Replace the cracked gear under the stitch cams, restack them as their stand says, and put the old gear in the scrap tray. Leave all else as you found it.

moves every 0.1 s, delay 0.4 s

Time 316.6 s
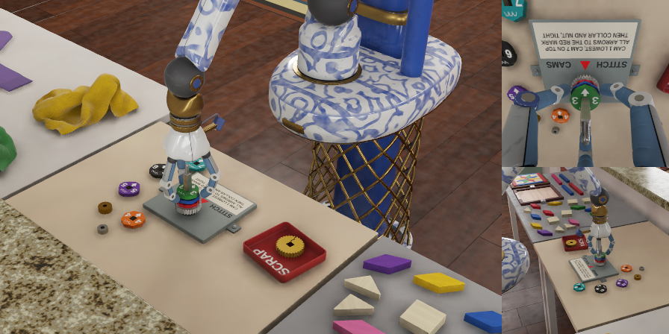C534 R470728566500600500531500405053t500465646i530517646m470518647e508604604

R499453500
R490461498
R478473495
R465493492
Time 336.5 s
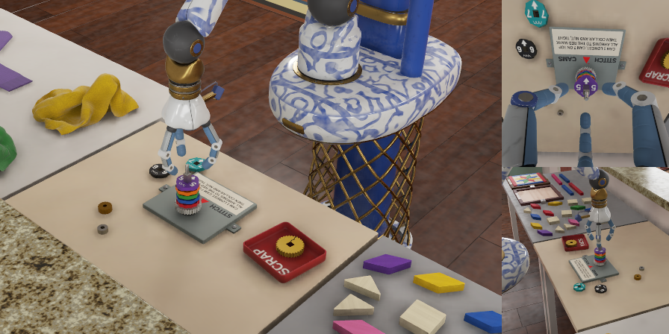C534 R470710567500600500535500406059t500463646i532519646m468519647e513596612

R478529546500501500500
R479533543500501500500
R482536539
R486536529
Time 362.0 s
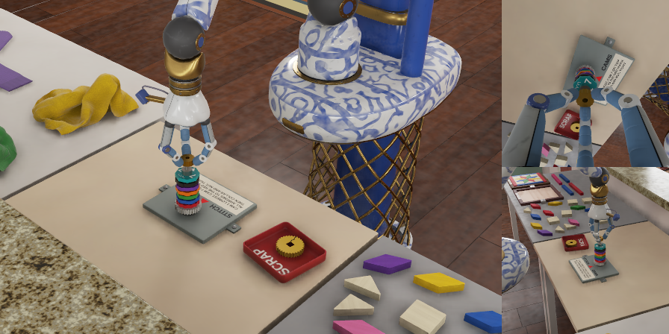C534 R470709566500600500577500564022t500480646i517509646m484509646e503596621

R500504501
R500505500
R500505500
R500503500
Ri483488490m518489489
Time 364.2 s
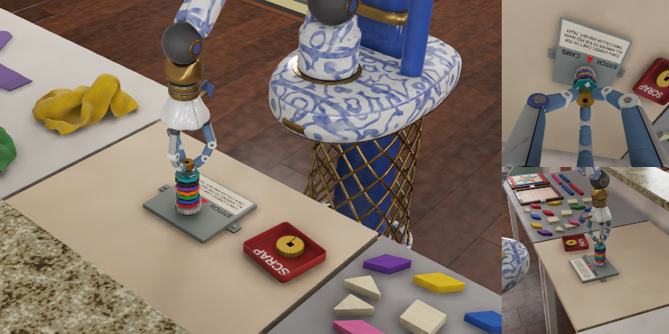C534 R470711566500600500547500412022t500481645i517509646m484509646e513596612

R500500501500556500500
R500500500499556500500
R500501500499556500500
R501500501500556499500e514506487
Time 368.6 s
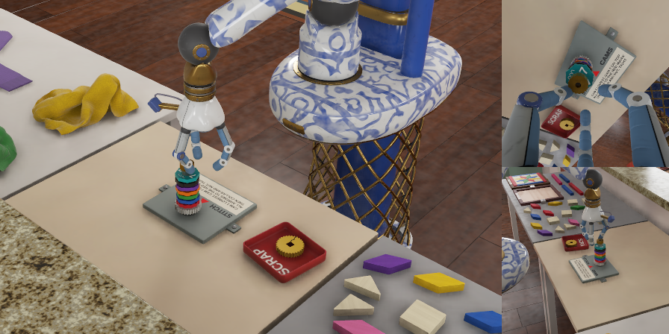C534 R477712567501600500569500572044t500471646i527515646m474515646e545609587

R510500515t500503499
R517500509t500505499
R521500502t500506499
R521500490t500506499
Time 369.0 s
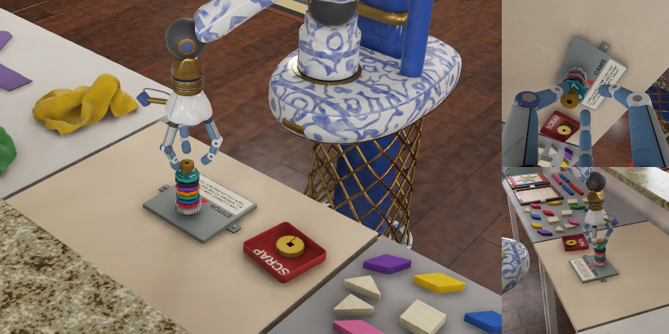C534 R471712573501600500569500572049t500463648i527515646m474515646e540609588

R515500480t500502499
R504500479
R494501481t500496501
R487501486t500494502
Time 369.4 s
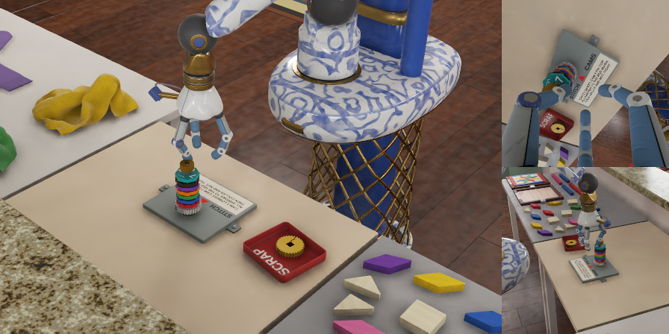C534 R477712577500600500570500571045t500470646i527515646m474515646e544605591

R481500491t500492502
R478499495t500492502
R478499498t500494501
R487499498t500498501
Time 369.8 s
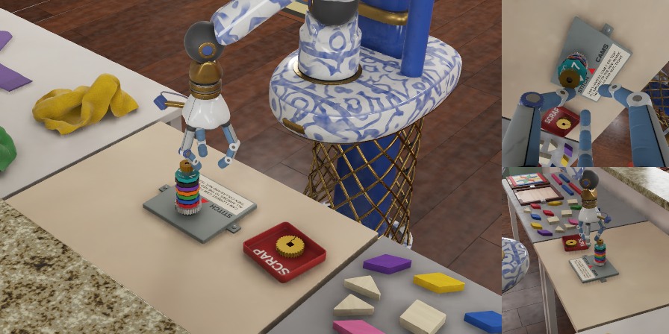C534 R479712570500600500569500572042t500475645i527515646m474515646e546607589

Rt500502500
R499499500
Rt500503499
hold
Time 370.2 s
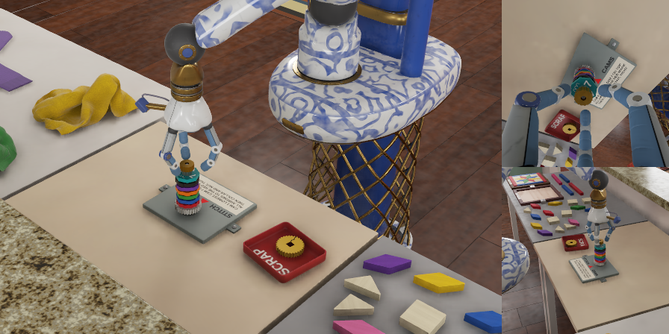C534 R470712567501600500569499572048t500466647i527515646m474515646e540611586

hold
R500500500500489501500
R500500500500475501500t500504499i495497499m505497499
R500500500500461500500t500502500i498499500m501499500e494493506
R500500500500451500500i497499499m503498499
R500500500500446500500t500506498i492496497m508496497
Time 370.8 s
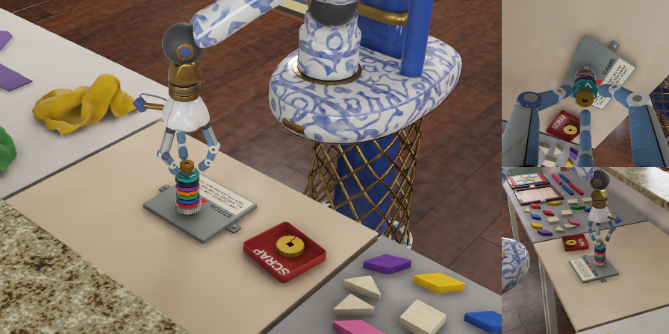C534 R470712567500600500569500572046t500469646i527515646m474515646e540611586

R500499500500444501500t500501500i499500500m501500500
R500500500500445501500t500504499i495497499m505497499
R500500500501444501500t500498501i504502502m496502502
R500500500501444500500
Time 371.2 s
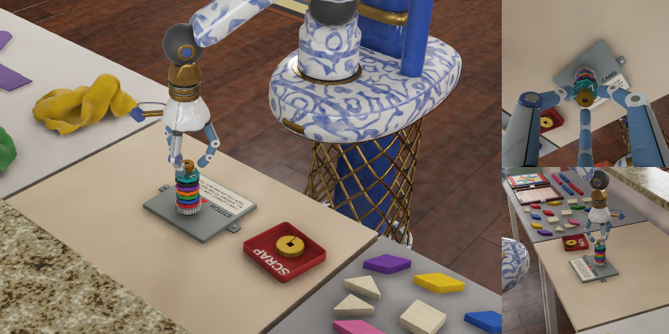C534 R470712567500600500524500597041t500471646i524514646m476514646e537608589

R500499500500444500500t500498501
R499500500500444500500
R500500500500445500500
R500500500500445500500e490495510
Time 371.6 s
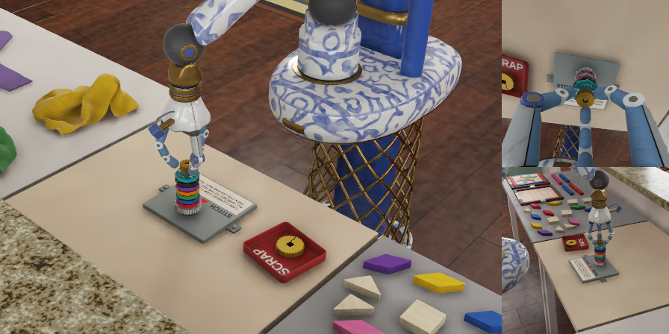C534 R470712567500600500445500583032t500474645i520512645m480512645e532603594

R500499501500445500500
R500500500500445500500
R500500500500445501500
R500500500500445501500
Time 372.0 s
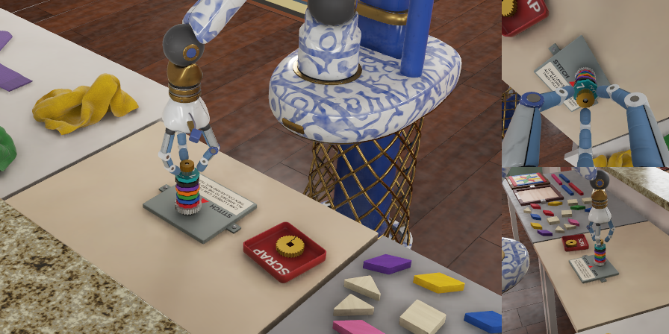C534 R470712566500600500403500525039t500472646i524514646m477514646e526600600

R500500500501445500500
R500500500501445500500
R500500500500444500500
R500500501500445500500
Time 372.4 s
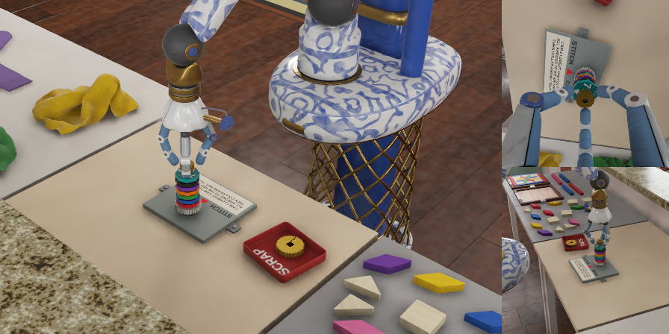C534 R470712566500600500422500438039t500472646i524514646m476514646e521598604

R500500501500444500500
R500500500500444501500
R500500500500444501500e491499507
R500500500500444500500
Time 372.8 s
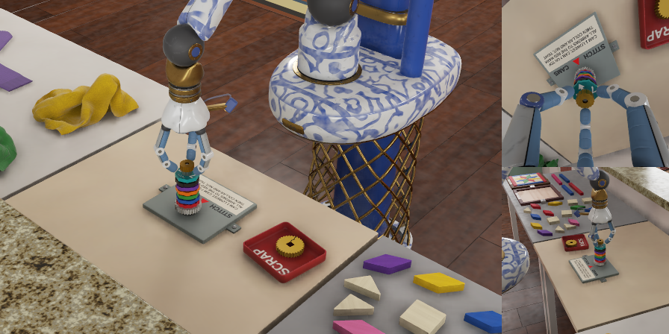C534 R470712566500600500492500400039t500472646i524514646m476514646e516597609

R500500500500444500500
R500500501500444501500
R500500500500445501500t500502500i498499500m502499500
R500500500501445500500i497498499m503498499
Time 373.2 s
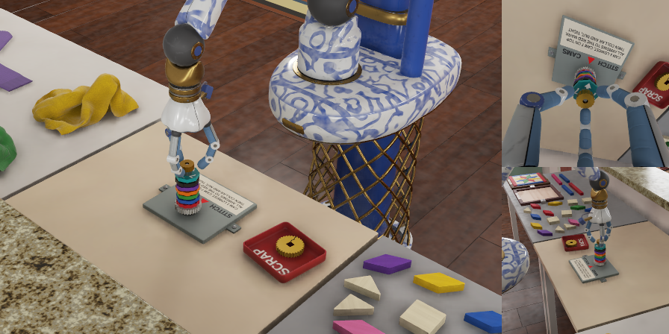C534 R470712567500600500567500426039t500472646i524514646m476514646e511596613

R500501500501446500500t500506498i492496497m507496497
R500500500500455500500t500504500i497498500m503498500
R500500500499469500500i498499501m502499501
R500500501500485500500t500502501i499499502m501500502
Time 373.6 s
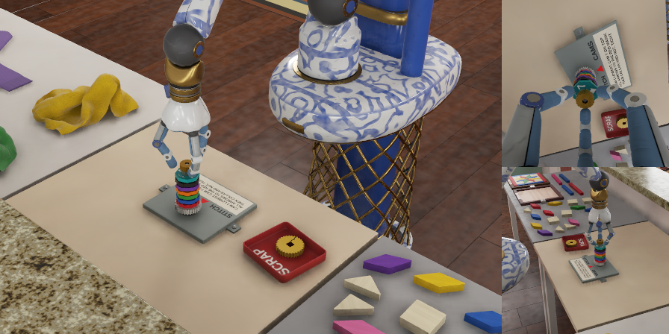C534 R470712566500600500600500500039t500473646i524514646m477514646e506596617

R500500500500498500500t500503501i497498501m503499501
R500500500500512500500t500502500i496498500m504498500
R500500500500524500500t500503499i496497498m504497498
R500500500500538500500t500507496i490495494m509493494e512498491
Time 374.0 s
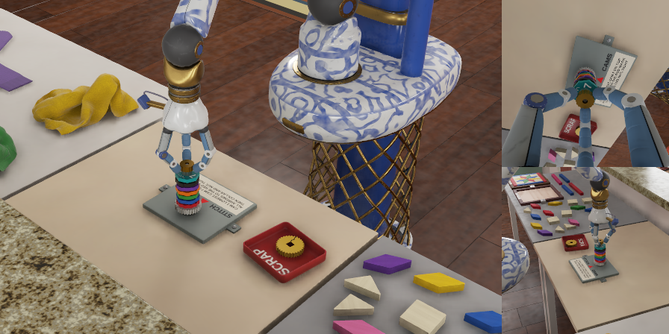C534 R470713566500600500580500561029t500477646i519511646m481511646e501598621

R500500500500549500500t500510495i488494493m512491493
R500499500500555500500t500510495i487494493m513491492
R500499500500556500500
R500499500500555500500m512491493
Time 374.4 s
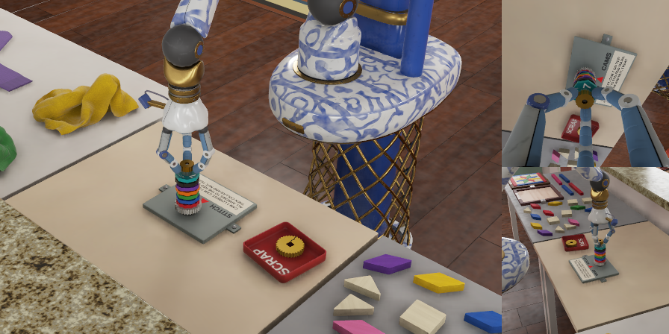C534 R470713566500600500587500549026t500478647i518510647m482511647e502597620

R500499500499555500500
R500499501499555500500
R500499501500556499500
R500499500500555499500
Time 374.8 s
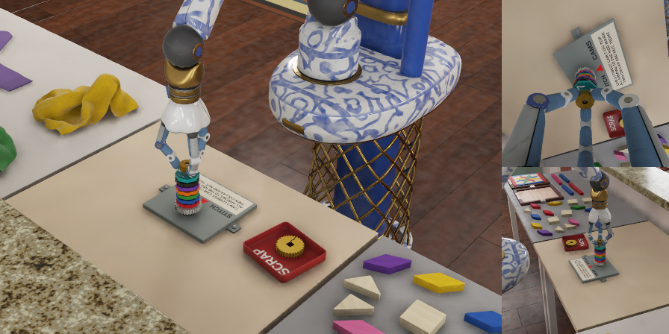C534 R470713566500600500597500475023t500480645i517509645m483511646e507597615

R500499500500556499500
R500498501500556500500e514501488
R500499501500555500500
R500499501500555500500
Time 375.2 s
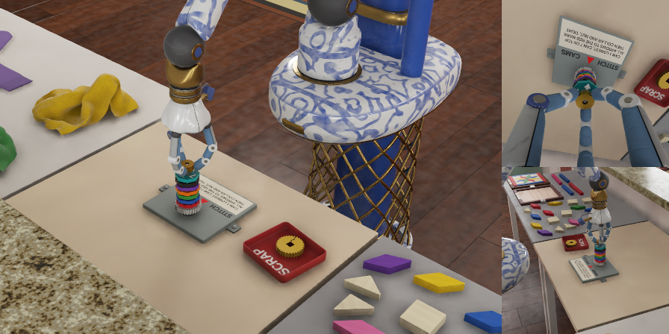C534 R470713566500600500557500418023t500480645i516509645m483511646e512597612

R500498501500555499500
R500499500499555499500
R500499501499555500500m511489493
R500499501500556500500e515505488
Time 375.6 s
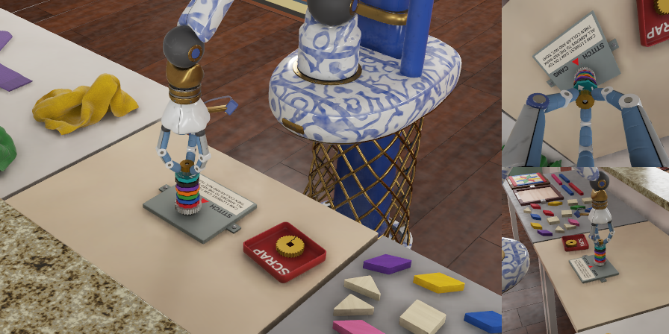C534 R470713566500600500468500405023t500480645i517509645m483511646e517597607

R500499500500556499500
R501498501500555499500
R501499501500553500500
R501499500500544500500
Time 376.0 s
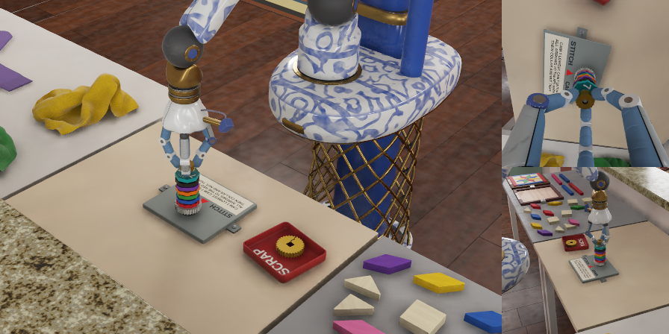C534 R470713566500600500414500449023t500480645i517509645m483511645e522598603

R501499500500532500500
R501499500500518500500
hold
hold
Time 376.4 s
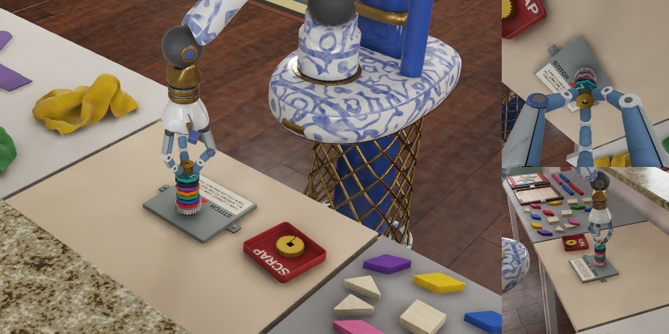C534 R470713566500600500407500537023t500480645i517509645m483510645e527601598

R501499500500522500500
R501499500500545500500e512508489
R501499500500554499500
R501499500499552499500
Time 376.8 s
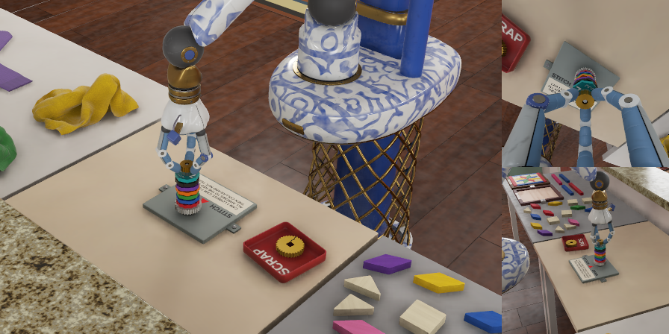C534 R470713566500600500423500563023t500480645i517509645m483510645e529602596

R501499500499533500500
R501499500500512500500
hold
hold
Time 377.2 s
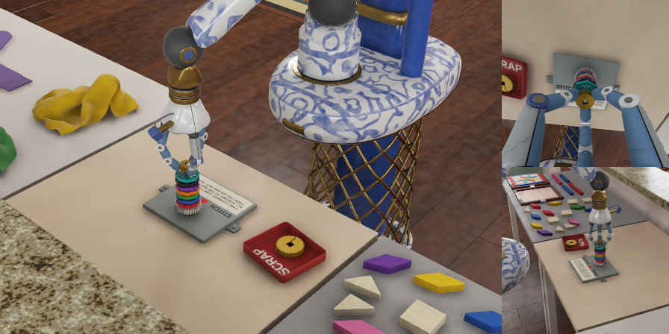C534 R470713567500600500464500593023t500480645i517509645m483510645e533605592

R501499500500522500500
R501499500500545500500e513511488
R501499500500554500500
R500499500500552500500
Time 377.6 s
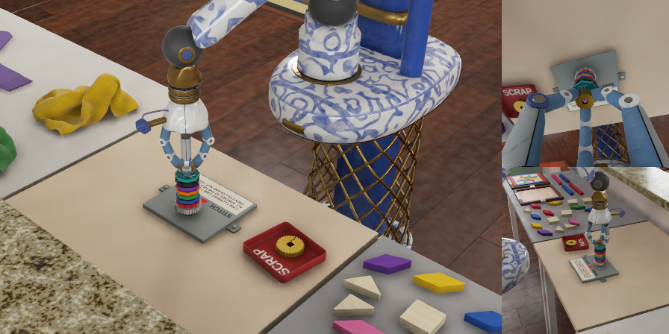C534 R470713567500600500493500600023t500480645i517509645m483510645e534606591

R500499500500533500500
R500499499500512500500i487495494m511490494
hold
hold
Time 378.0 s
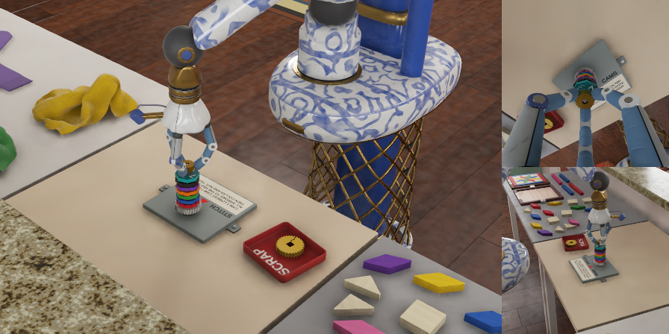C534 R470713567500600500544500590023t500480645i517509645m483510645e538610587

Rt500507497i490496495m509493495
Rt500502499i497498499m503497499
R500499500500498500500t500499500i501500500m499500500
R500499500500496500500t500499500m499500500
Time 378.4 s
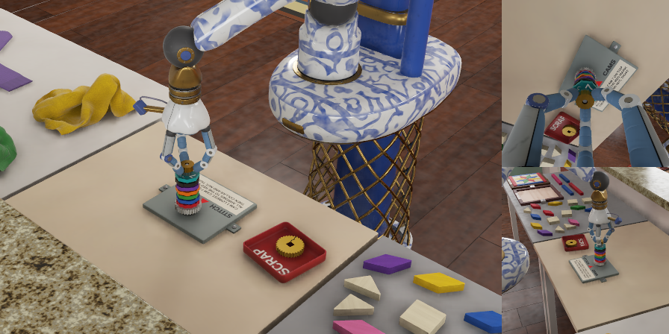C534 R470713567500600500568500573023t500480645i516510645m483510645e540612585

R500499500500488500500t500498500i501501500m498501500
R500499500500476500500t500498500i502501500m498501500
R500500500500462500500t500496500i503502500m497502500
R500500500500451500500t500498500
R500499500500446500500t500498500i503501500m497501500e490490510
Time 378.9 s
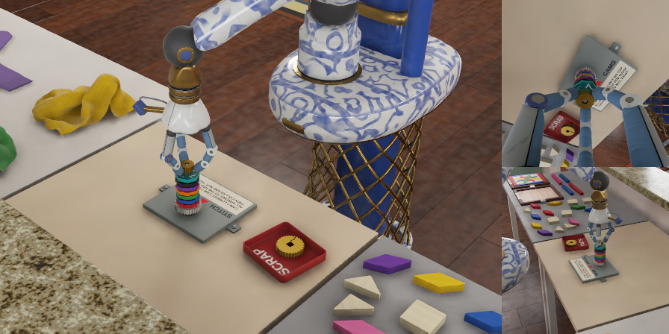C534 R470713567500600500565500576027t500478646i518510646m482511646e540612585

R500499500500446501500t500498500i503501500m498501500
R500500500500446501500m498501500
R499500501500445500500t500498501
R499499501500445500500
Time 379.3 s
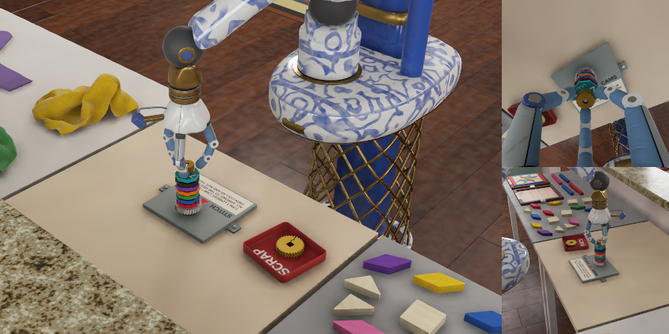C534 R470713566500600500510500599033t500475646i521512646m479512646e536608589

R500499500500446501500i501501501m499501501
R500499500500445501500
R500500500500445500500
R500500500501446500500
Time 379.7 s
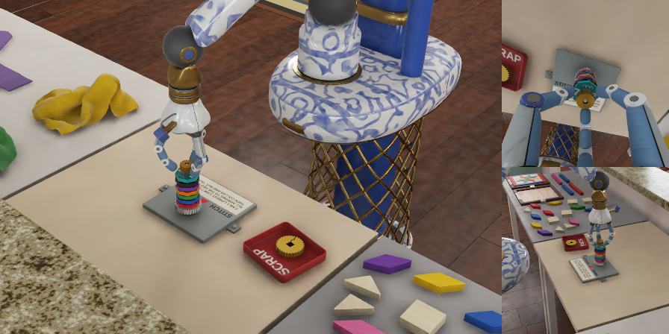C534 R470713567500600500435500576038t500473646i523513646m477513646e531604594

R500499500500446500500t500502500i498499500m502499500
R500500500500445500500t500504499i494497498m505497498e490496509
R500500501500447500500t500502500i497498500m502498500
R501500500500456501500t500505500i495497500m504497500
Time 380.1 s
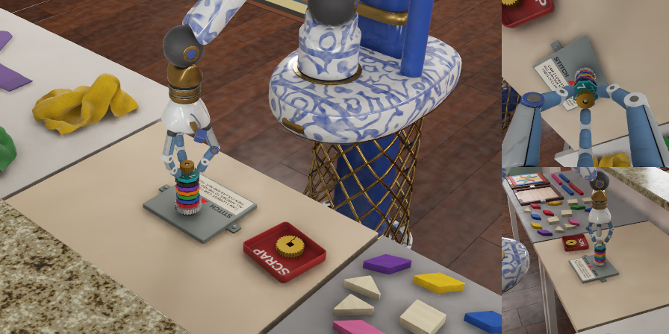C534 R470713566500600500400500506040t500472647i524514647m476514647e526600599

R500499500500469501500m503498500
R500500500500484500500t500505500i496497500m504498500
R500500500500499499500i498499500m502499500
R500500500500520500500t500504498i494496497m506497497
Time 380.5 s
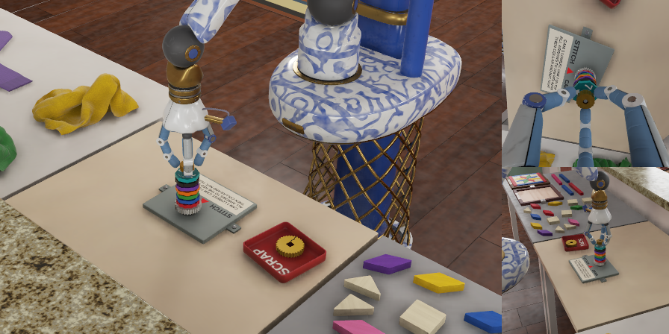C534 R470713566500600500425500434033t500475646i521512646m479512646e521598603

R500500500500538500500t500508496i488493494m511493494
R500500500500546499500t500511495i484492491m515491492
R500500500500543499500m513491493
R500499500500527500500
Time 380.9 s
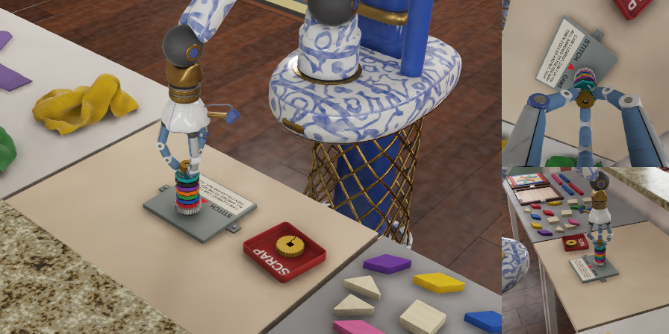C534 R470713566500600500436500423026t500479647i518511647m481511647e519598605

R500499500500511500500i485493493
hold
hold
hold
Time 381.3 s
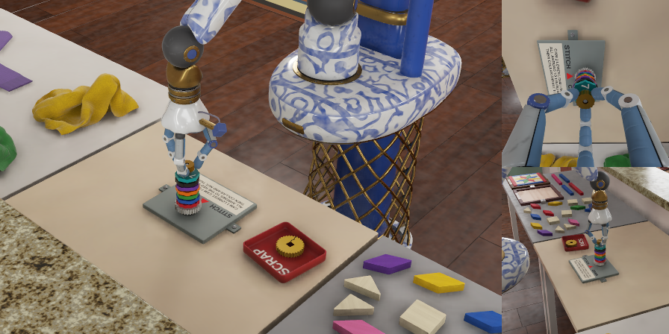C534 R470713566500600500404500473023t500481646i517509646m483510646e523599602

hold
hold
R500498501
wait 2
R500499500500522500500
R500499500500545500500
R501499500500555500500
R501499501500552500500e515507488
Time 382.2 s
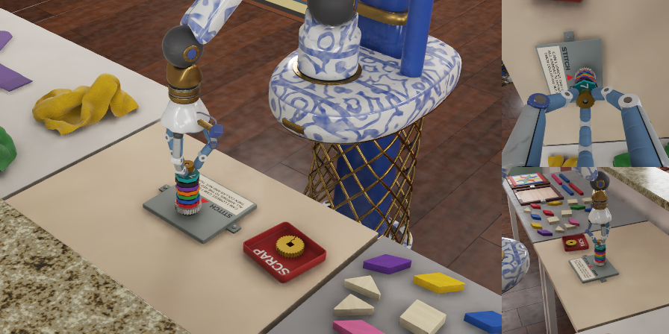C534 R470713566500600500403500478023t500480646i517509646m483510646e523599601

R500499500500533500500i483498493m510488494
R500499500500513500500i481501492m507485494
Ri481503493m506482494
Ri481504493m506481493
